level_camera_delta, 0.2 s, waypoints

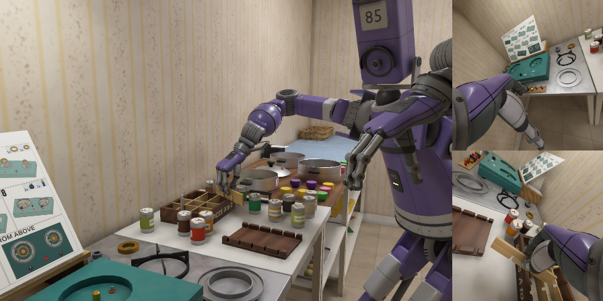R 6 344 1159, -5 100 2, -83 -3 -56, 0, tips 15 39 124, 24 54 125, 7 54 125, -10 43 56. L 257 146 553, 0 100 0, 99 0 14, 96, tips 15 12 123, 21 -106 124, 4 -106 125, -13 -107 122. Base. Camera 1292, 0 17 98, 100 1 0

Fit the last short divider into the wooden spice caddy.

R475498533501481502500t502516494i498491497m499492497r500500500 L500500500 B500500500
